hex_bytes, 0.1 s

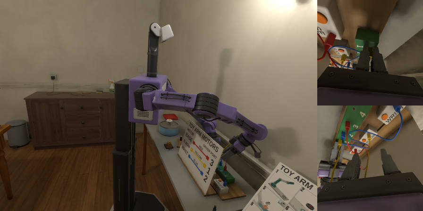R 390 495 803, -47 84 28, -51 0 -86, 50. L 401 601 941, 14 82 -56, 97 0 25, 11. Base. Camera 1442, 2 28 96, 100 -6 0

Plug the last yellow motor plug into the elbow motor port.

80080080080080080077E800800800800800800FFF800800800
